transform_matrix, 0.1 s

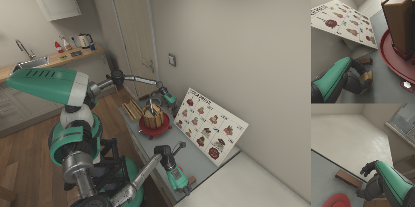R 456 -436 62, 8 2 -100, 18 -98 0, 44, tips 15 17 124, 24 76 125, 6 77 125, -10 40 66, -21 39 59. L 653 122 36, 1 1 -100, -51 86 0, 19, tips 15 -31 124, 24 -65 125, 7 -64 125, -10 -40 58, -21 -40 53. Base. Camera 318 -680 831, 20 74 -64, 93 -35 -11
right matrix: 0.979 0.184 0.083 0.456 0.183 -0.983 0.016 -0.436 0.084 0.000 -0.996 0.062; gripper: 0.044; thumb: 0.015 0.017 0.124; index: 0.024 0.076 0.125; middle: 0.006 0.077 0.125; ring: -0.010 0.040 0.066; little: -0.021 0.039 0.059
left matrix: -0.859 -0.512 0.008 0.653 -0.512 0.859 0.007 0.122 -0.010 0.002 -1.000 0.036; gripper: 0.019; thumb: 0.015 -0.031 0.124; index: 0.024 -0.065 0.125; middle: 0.007 -0.064 0.125; ring: -0.010 -0.040 0.058; little: -0.021 -0.040 0.053
base: 0.000 0.000 0.000

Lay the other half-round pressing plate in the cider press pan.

right matrix: 0.979 0.184 0.083 0.456 0.183 -0.983 0.015 -0.436 0.085 0.000 -0.996 0.062; middle: 0.006 0.076 0.125
left matrix: -0.859 -0.512 0.006 0.626 -0.512 0.859 0.006 0.118 -0.008 0.002 -1.000 0.037; gripper: 0.004; thumb: 0.018 -0.052 0.116; index: 0.022 -0.054 0.121; middle: 0.006 -0.053 0.120; ring: -0.010 -0.040 0.057; little: -0.021 -0.041 0.052
